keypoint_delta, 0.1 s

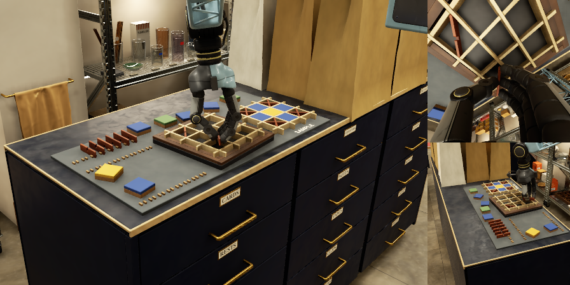R 22 498 1128, 14 98 -11, 98 -12 12, 0, tips 0 -12 175, 30 11 178, 0 10 178, -30 10 178. Base. Camera 574, 1 42 91, 100 -2 0

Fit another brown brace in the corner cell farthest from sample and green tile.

R505502502490500498490501498t500520490i500489495m500490495r500489495
